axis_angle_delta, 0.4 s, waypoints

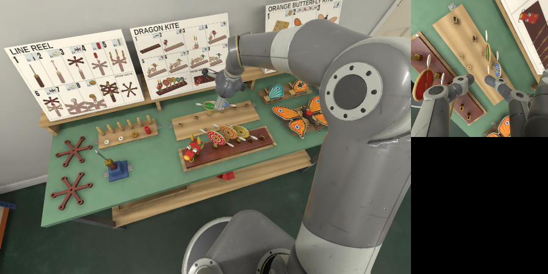R 446 494 182, 5 23 -97, 94 33 12, 21, tips 0 -23 176, 30 124 157, 0 21 178, -30 120 161. Base. Head 40 59. Camera -7 200 782, 39 33 -86, 64 -77 0

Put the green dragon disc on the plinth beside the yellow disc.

position: 1.4 6.8 -3.0; rotation: -0.82 -0.18 0.54 9.9; gripper: 2.1; thumb: 0.0 0.1 0.0; index: 0.0 0.0 -0.1; middle: 0.0 -0.1 0.0; ring: 0.0 0.1 -0.1
base: 0.0 0.0 0.0
